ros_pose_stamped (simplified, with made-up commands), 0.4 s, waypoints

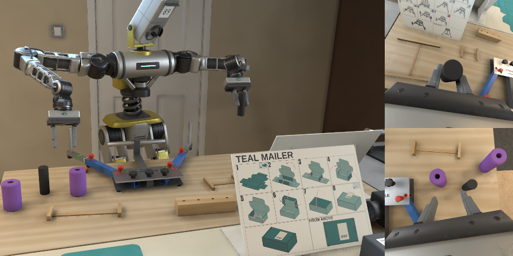R 389 -475 168, 44 -12 -89, -10 -99 8, 56. L 474 272 266, 65 -17 -74, -26 -97 0, 32. Base. Camera 1836 -874 670, -80 53 -28, 54 84 4
right_pose: {position: {x: 0.3891, y: -0.4749, z: 0.1679}, orientation: {x: 0.972, y: -0.041, z: 0.227, w: 0.053}}
right_gripper: {position: 0.0563}
left_pose: {position: {x: 0.4742, y: 0.2720, z: 0.2658}, orientation: {x: 0.925, y: -0.122, z: 0.356, w: 0.046}}
left_gripper: {position: 0.0316}
base: {forward: 0.0000, left: 0.0000, turn_left: 0.000}

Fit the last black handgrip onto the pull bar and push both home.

right_pose: {position: {x: 0.4128, y: -0.5625, z: 0.1452}, orientation: {x: 0.925, y: -0.125, z: 0.355, w: 0.050}}
left_pose: {position: {x: 0.4742, y: 0.2719, z: 0.2658}, orientation: {x: 0.925, y: -0.122, z: 0.356, w: 0.046}}
left_gripper: {position: 0.0291}
